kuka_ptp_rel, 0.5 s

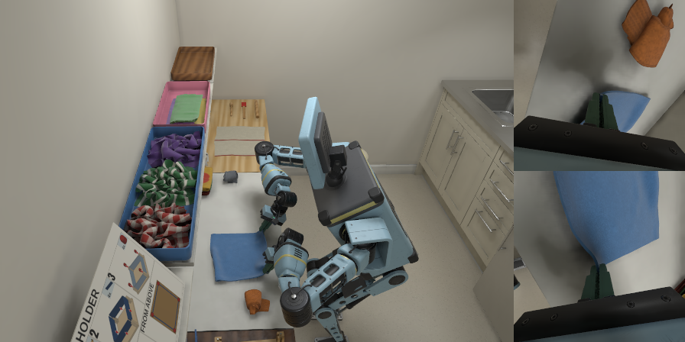R joints 119 28 -100 137 51 -94 22, 412 -77 46, 49 2 -87, 87 -3 49, 3. L joints 115 43 -97 142 51 -94 -156, 410 155 44, 46 3 -89, 86 23 45, 3. Torso joints 316. Base. Camera 520 1128 1348, -5 -78 -62, -100 5 2

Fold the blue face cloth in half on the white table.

R: GRIP(13.8)
L: PTP_REL {A1 0.01, A2 0.19, A3 -0.07, A4 0.09, A5 -0.13, A6 0.30, A7 -0.48}
L: GRIP(11.3)
